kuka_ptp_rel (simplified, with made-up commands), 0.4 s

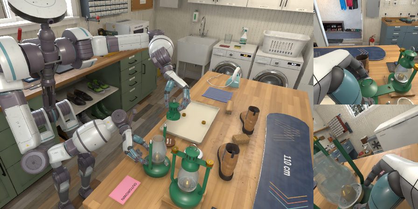R joints 47 8 -59 106 -37 -96 140, 697 99 54, 81 31 -49, 36 -93 0, 32, tips 28 22 153, 26 95 155, 9 54 91. L joints 118 69 -95 120 60 -57 95, 716 255 279, 21 -47 -85, -91 -41 0, 35, tips 22 -29 153, 34 -84 155, 9 -84 154. Torso joints 508. Base. Camera 1193 -442 772, -56 66 -50, 75 66 4

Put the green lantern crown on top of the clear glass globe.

R: PTP_REL {A1 -0.09, A2 0.01, A3 -0.02, A4 -0.13, A5 0.03, A6 0.09, A7 0.09}
R: GRIP(32.5)
L: PTP_REL {A1 0.61, A2 -8.72, A3 2.12, A4 -3.53, A5 4.80, A6 0.24, A7 -4.08}
L: GRIP(20.0)
